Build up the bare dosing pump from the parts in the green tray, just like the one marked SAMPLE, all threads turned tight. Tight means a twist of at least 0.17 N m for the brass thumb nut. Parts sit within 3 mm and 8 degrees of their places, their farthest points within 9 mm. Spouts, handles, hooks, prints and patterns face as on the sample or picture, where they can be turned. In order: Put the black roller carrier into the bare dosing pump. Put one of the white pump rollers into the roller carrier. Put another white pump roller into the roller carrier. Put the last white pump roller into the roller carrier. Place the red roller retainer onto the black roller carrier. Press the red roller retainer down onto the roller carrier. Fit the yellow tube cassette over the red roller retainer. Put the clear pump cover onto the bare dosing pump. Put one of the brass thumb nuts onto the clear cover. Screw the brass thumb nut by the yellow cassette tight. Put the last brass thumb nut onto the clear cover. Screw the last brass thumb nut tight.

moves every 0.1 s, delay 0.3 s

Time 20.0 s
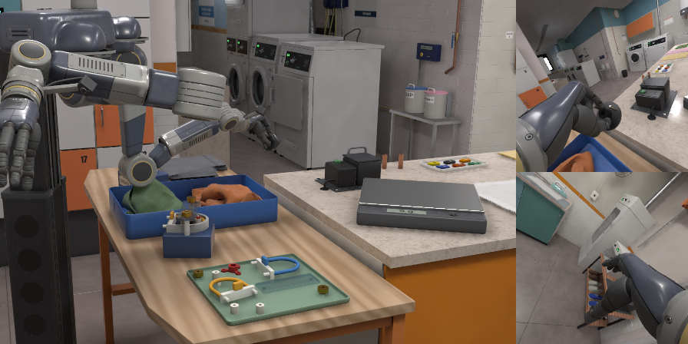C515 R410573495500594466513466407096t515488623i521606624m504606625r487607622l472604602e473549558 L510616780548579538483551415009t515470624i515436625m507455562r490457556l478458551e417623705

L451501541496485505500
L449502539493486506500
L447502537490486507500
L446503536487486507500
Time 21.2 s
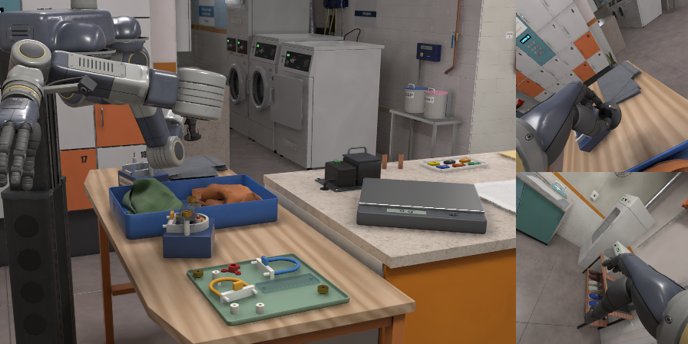C515 R410573495500594466513466407096t515488623i521606624m504606625r487607622l472604602e473549558 L442622830505598520532517407009t515470624i515436625m507455562r490457556l478458551e435615728

L452516516494491500500
L459518513497492500500
L466520510499493500500
L474522507500495501500
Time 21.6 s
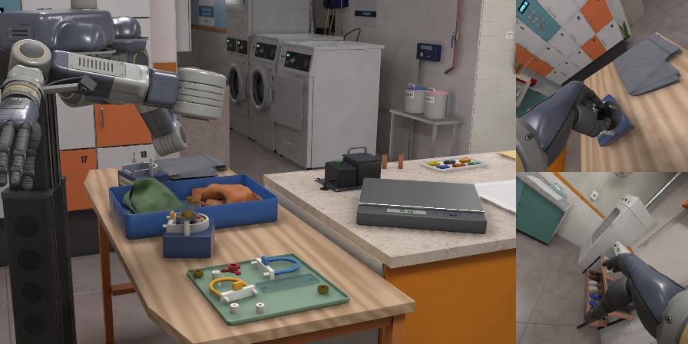C515 R410573495500594466513466407096t515488623i521606624m504606625r487607622l472604602e473549558 L417627839500600503549503413009t515470624i515436625m507455562r490457556l478458551e435608743

L482522504500497501500
L490520502500498500500
L495517501
L498512500
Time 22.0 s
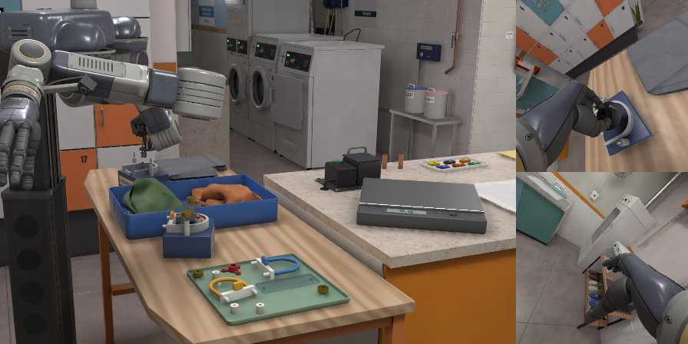C515 R410573495500594466513466407096t515488623i521606624m504606625r487607622l472604602e474549558 L403635844501600500557500418009t515470624i515436625m507455562r490457556l478458551e431606748

L499507499
hold
hold
L499499500
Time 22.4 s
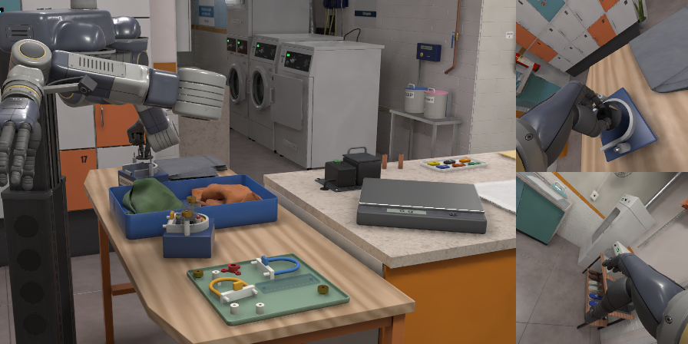C515 R410573495500594466513466407096t515488623i521606624m504606625r487607622l472604602e474549558 L400644845500600499559500419009t515470624i515436625m507455562r490457556l478458551e429607748

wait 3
L499500499
hold
L499500499
hold
L499500499
hold
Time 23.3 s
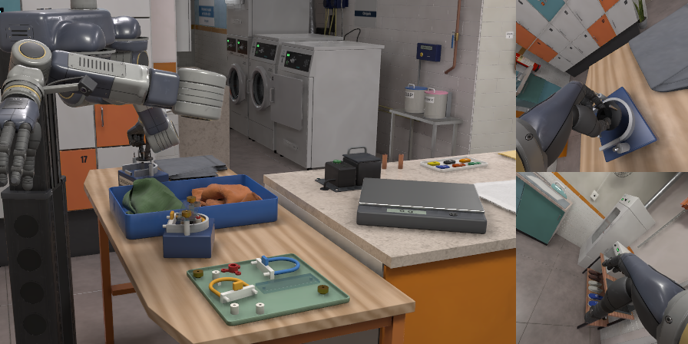C515 R410573495500594466513466407096t515488623i521606624m504606625r487607622l472604602e474549558 L400645844500600500559500419009t515470624i515436625m507455562r490457556l478458551e429607747

hold
L496500498500499500500
L493500497
L494500498500499500500
L497500499
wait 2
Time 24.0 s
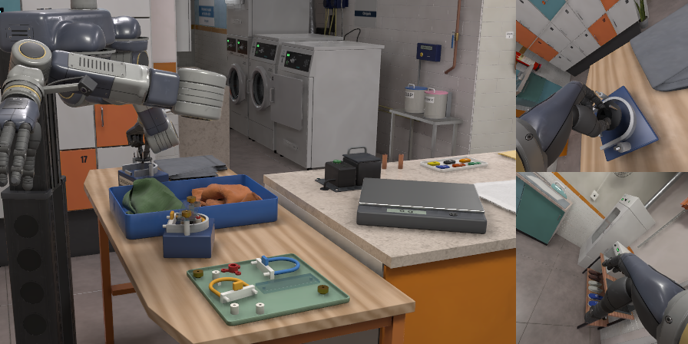C515 R410573495500594466513466407096t515488623i521606624m504606625r487607622l472604602e474549558 L399645844500600500559500419009t515470624i515436625m507455562r490457556l478458551e429608747

L499500500
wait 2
L498504500
L498508500
L499510500
L499510500
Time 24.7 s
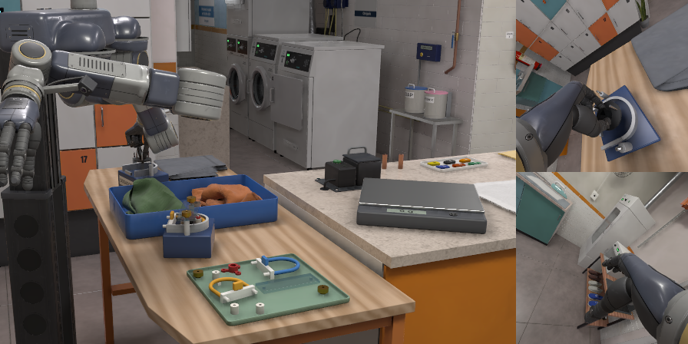C515 R410573495500594466513466407096t515488623i521606624m504606625r487607622l472604602e474549558 L398645844500600500560500420009t515470624i515436625m507455562r490457556l478458551e429608747

L499511499
L499511499
L499511500
L499511500
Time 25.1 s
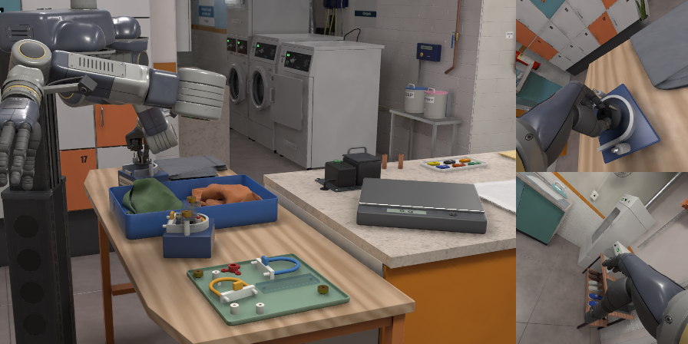C515 R410573495500594466513466407096t515488623i521606624m504606625r487607622l472604602e474549558 L398649844500600500560500420009t515470624i515436625m507455562r490457556l478458551e428608746

L499509500
L499508500
hold
hold
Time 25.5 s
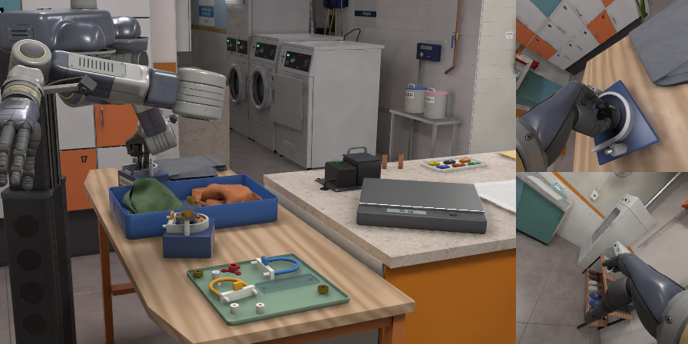C515 R410573495500594466513466407096t515488623i521606624m504606625r487607622l472604602e474549558 L398654844500600500560500420009t515470624i515436625m507455562r490457556l478458551e428609746

L499500499
hold
hold
hold
L499500500500501500500t501496499i500503499
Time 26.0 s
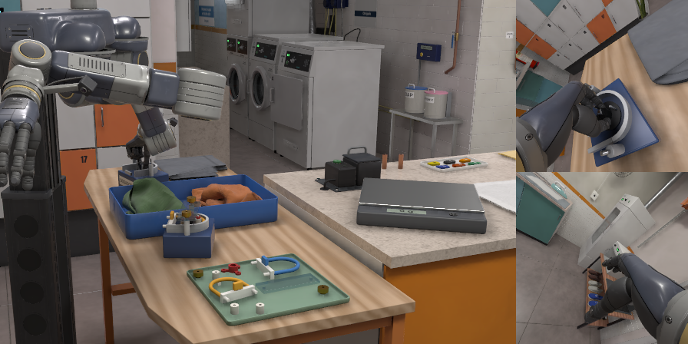C515 R410573495500594466513466407096t515488623i521606624m504606625r487607622l472604602e474549558 L398656844500600500560500420009t515470624i515436625m507455562r490457556l478458551e428609745

Lt500501500i500501500
L499499500500501500500t500502500i500499500
L499499500500502500500t500503500i500497500
Lt500503500i500496500
Li500497500
Lt500503500i500498500m500501505r500502504l500502504
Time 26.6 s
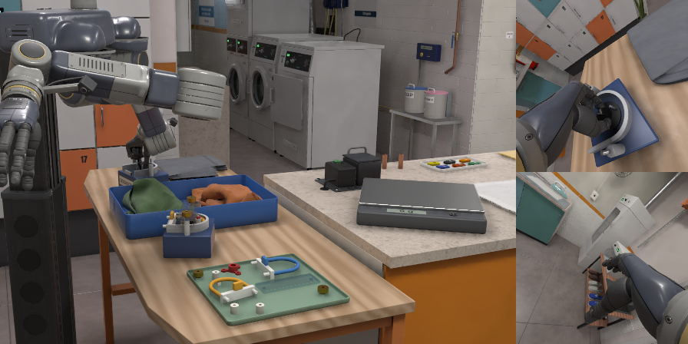C515 R410573495500594466513466407096t515488623i521606624m504606625r487607622l472604602e474549558 L398656844500600500559500419011t515472624i515435625m507455562r490457556l478458551e428609745

L499500499i500498500m500501506r500501503l500501503
L499499499i500499500m500499507r500502507l501502506
L499492500m500500506r500500504l501500503
L500482500m500500502r500500504l500500503
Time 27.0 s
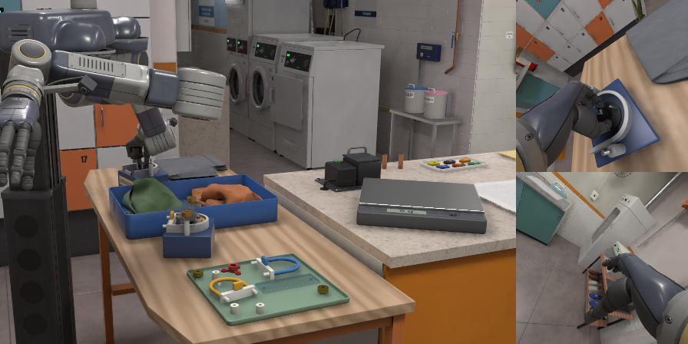C515 R410573495500594466513466407096t515488623i521606624m504606625r487607622l472604602e474549558 L398656844499600500558500418016t515475624i515432625m507456564r490457557l478459552e427609745

L507467498500501499500m499500502r500500502l500500502
L515457496501502499500m499500502r500500502
L527457494502503499500
L537463492502505499500m500500502r500501501l501500501
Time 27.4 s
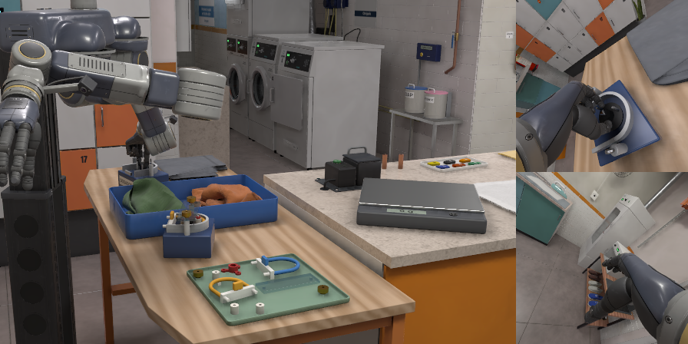C515 R410573495500594466513466407096t515488623i521606624m504606625r487607622l472604602e474549558 L398654844500600500558500418018t515476624i515430625m507456571r490459563l478460557e428609746

L544470490504506499500r500501501
L547475488506506498500m500500501
L549480486507507498500r500500501l500501501
L549483484508507497500
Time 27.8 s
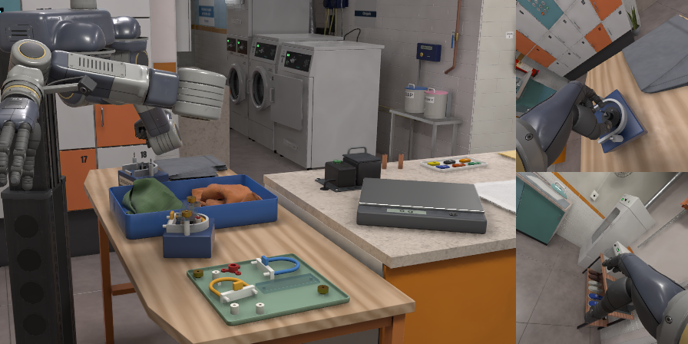C515 R410573495500594466513466407096t515488623i521606624m504606625r487607622l472604602e474549558 L407637842501600502554501416018t515476624i515430625m506456573r490459565l478460558e433608744

L550486483510507497500
L550488483512507496500
L550490482512507495500
L550491480512507494500
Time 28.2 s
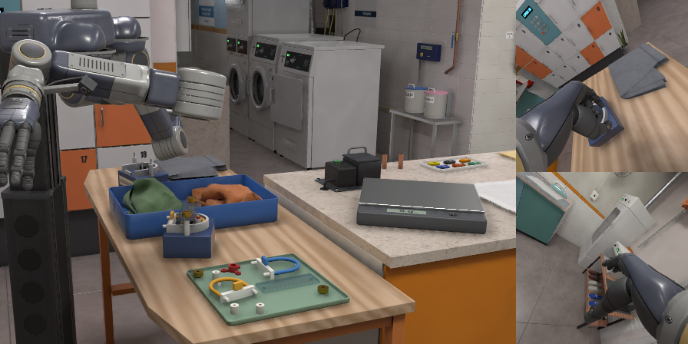C515 R410573495500594466513466407096t515488623i521606624m504606625r487607622l472604602e474549558 L431626836504599513545510411018t515476624i515430625m506456574r490460566l478461560e437612735

L549492478513507494500
L548494477513507493500
L547495476512507493500
L547496474511507492500
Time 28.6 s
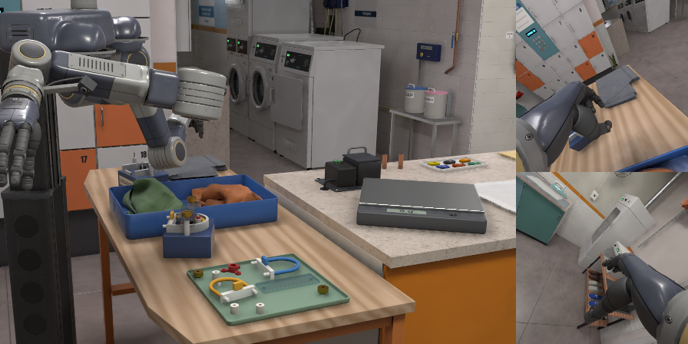C515 R410573495500594466513466407096t515488623i521606624m504606625r487607622l472604602e474549558 L454621828513594530537524410018t515476624i515430625m506456574r490460566l478461560e436617723

L546496473509507492500
L545497471507507493500
L544498469504507494500
L542498467501507494500
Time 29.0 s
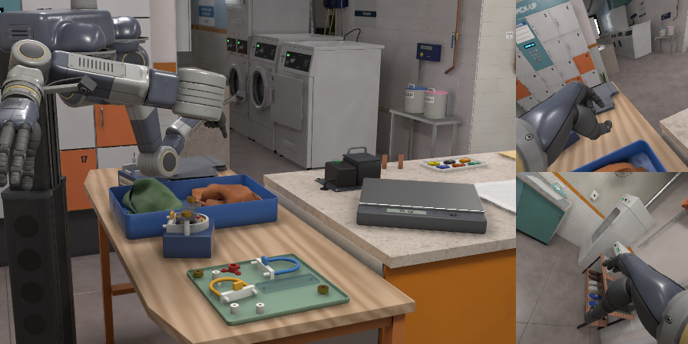C515 R410573495500594466513466407096t515488623i521606624m504606625r487607622l472604602e473549558 L476618818527585545531537412018t515476624i515430625m506456574r490460566l478461560e430620713

L540498465498507495500
L538498463497507497500
L535499460496507497500
L531499457496507497500
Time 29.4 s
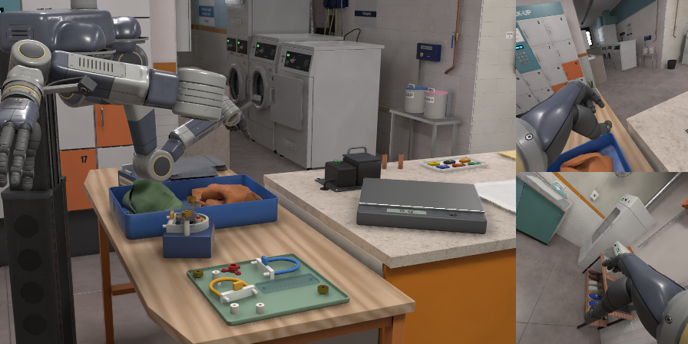C515 R410573495500594466513466407096t515488623i521606624m504606625r487607622l472604602e473549558 L496617804540579547525540412018t515476624i515430625m506456574r490460566l478461560e428621709

L527499455496506497500
L524499452496506497500
L519499450496507497500
L514500449496507498500
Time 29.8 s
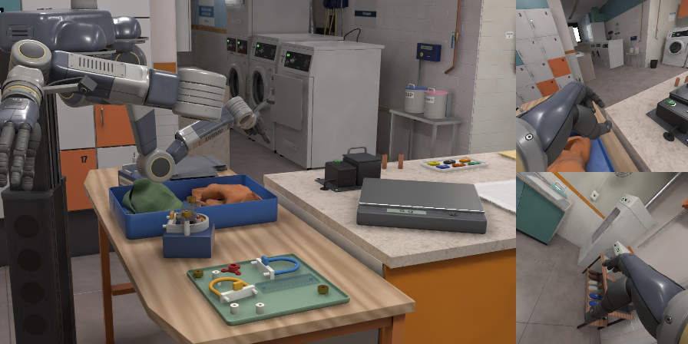C515 R410573495500594466513466407096t515488623i521606624m504606625r487607622l472604602e473549558 L512616786548579539518535408018t515476624i515430625m506456574r490460566l478461560e430621708

L509501448495506498500
L505501447495506498500
L501501447495507498500
L498501447495508499500
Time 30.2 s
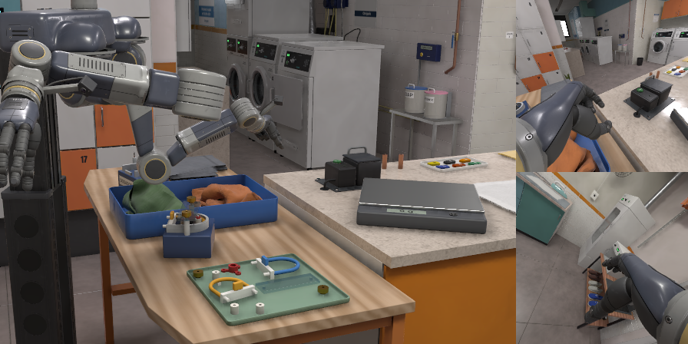C515 R410573495500594466513466407096t515488623i521606624m504606625r487607622l472604602e473549558 L521616763554579530510529405018t515476624i515430625m506456574r490460566l478461560e428621705

L494502447495508500500
L490503447495508501500
L487503448495508502500
L485503449494509504500
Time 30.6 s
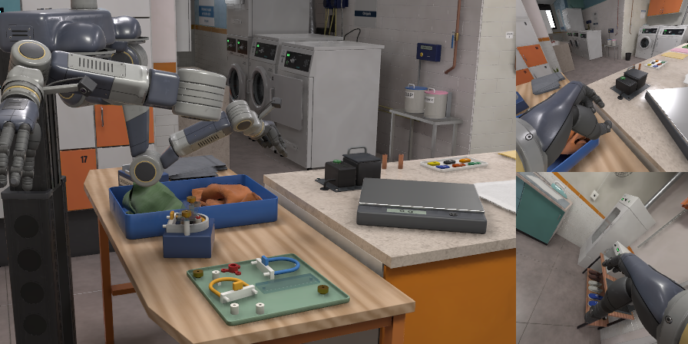C515 R410573495500594466513466407096t515488623i521606624m504606625r487607622l472604602e473549558 L523617739559579518501522402018t515476624i515430625m506456574r490460566l478461560e424622703

L484504450494510506500
L482506451495510507500
L479507452496510507500
L478508452496511507500
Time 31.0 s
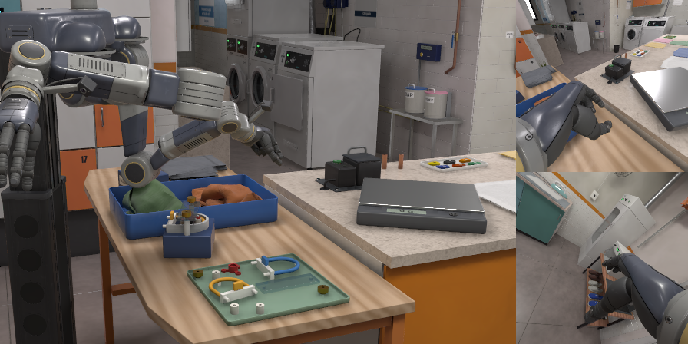C515 R410573495500594466513466407096t515488623i521606624m504606625r487607622l472604602e473549558 L517618715558582505488514402018t515476624i515430625m506456574r490460566l478461560e420622703

L477509453497512506500
L476511454498512506500
L474513454498512505500
L473515455499512504500
